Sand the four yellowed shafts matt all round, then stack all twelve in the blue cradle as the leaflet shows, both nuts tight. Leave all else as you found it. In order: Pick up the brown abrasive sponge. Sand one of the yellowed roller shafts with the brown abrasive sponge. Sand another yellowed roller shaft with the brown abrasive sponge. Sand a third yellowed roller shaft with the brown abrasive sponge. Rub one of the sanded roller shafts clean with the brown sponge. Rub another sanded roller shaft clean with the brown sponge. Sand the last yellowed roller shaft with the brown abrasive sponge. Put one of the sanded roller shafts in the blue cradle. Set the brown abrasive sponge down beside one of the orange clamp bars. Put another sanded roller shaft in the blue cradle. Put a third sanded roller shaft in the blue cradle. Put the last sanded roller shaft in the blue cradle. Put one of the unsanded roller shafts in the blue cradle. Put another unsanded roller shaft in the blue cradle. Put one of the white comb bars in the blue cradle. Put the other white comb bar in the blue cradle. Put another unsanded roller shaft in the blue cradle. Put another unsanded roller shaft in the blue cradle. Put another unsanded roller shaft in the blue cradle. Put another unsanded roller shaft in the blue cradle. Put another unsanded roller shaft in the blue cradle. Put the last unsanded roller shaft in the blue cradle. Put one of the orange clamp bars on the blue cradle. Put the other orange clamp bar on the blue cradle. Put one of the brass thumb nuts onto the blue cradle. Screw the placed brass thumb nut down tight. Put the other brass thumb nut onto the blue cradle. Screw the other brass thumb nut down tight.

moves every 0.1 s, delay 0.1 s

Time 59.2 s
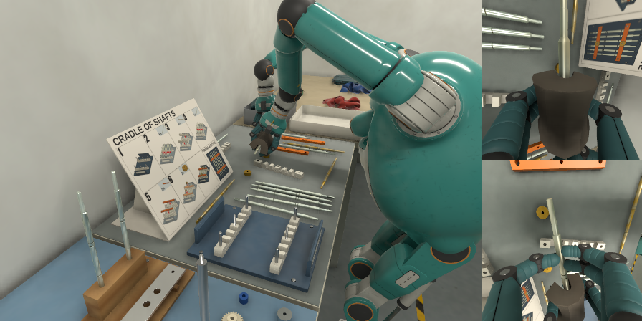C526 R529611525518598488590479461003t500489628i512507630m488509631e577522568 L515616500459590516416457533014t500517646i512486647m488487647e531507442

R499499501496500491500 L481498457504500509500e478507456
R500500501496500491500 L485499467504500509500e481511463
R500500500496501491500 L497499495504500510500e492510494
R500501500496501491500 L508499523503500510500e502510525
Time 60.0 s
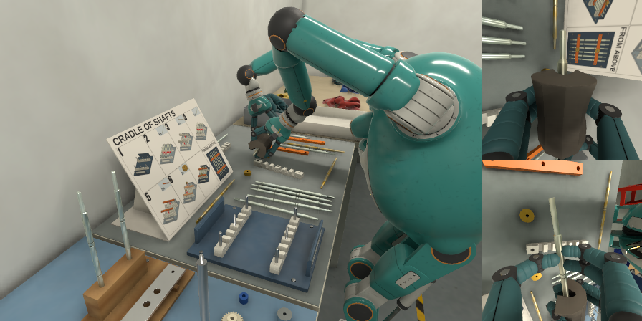C526 R529611525544587478580451465003t500489628i512507630m488509631e569533562 L515615506437573525432432527014t500517646i512486647m488487647e529516448

L504499508502500505500e506503512
R500502500500501499500 L494502482500500501500e493498488
R499499500501501502500 L486500466500500499500e488493474
L484502458499501498500e485494466
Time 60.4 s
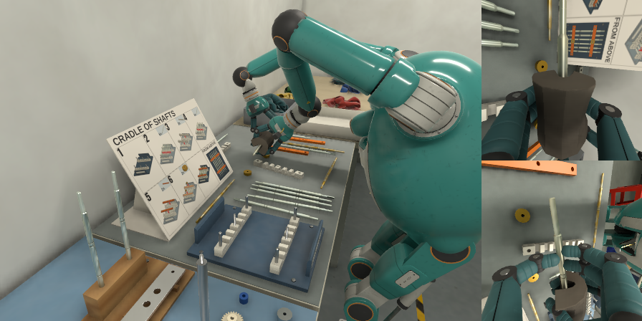C526 R529611525546586477578448466003t500489629i512507630m488509631e568534561 L514614502434571526434429526014t500517646i512486647m488487647e529515447

R500499501500500502500 L483500455499501498500e480498454
R499499501500500502500 L482500454499500498500e477504444
R500499500501500502500 L482500455e479512441
R500498500501500502500 L482500457500500499500e486508442
